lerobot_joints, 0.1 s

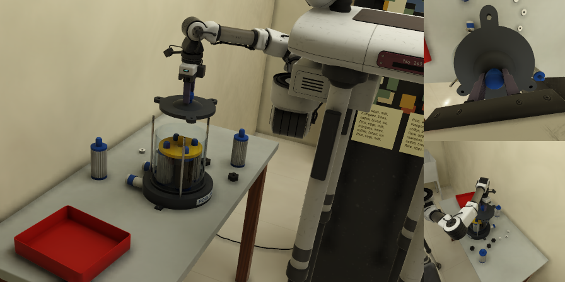R joints 81 104 -72 121 -69 97 33, 608 -118 319, 1 0 -100, 18 -98 0, 35. Torso joints 665. Base. Camera -6 1224 880, 32 -84 -43, -91 -40 9
{"j1.pos": 81.2, "j2.pos": 103.8, "j3.pos": -72.0, "j4.pos": 121.1, "j5.pos": -69.2, "j6.pos": 97.4, "j7.pos": 32.9, "grip.pos": 32, "t1.pos": 665.4, "forward.pos": 0.0, "left.pos": 0.0, "turn_left.pos": 0.0}

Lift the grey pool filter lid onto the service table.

{"j1.pos": 84.8, "j2.pos": 103.9, "j3.pos": -74.0, "j4.pos": 114.8, "j5.pos": -71.3, "j6.pos": 98.2, "j7.pos": 21.2, "grip.pos": 23, "t1.pos": 664.8, "forward.pos": 0.0, "left.pos": 0.0, "turn_left.pos": 0.0}
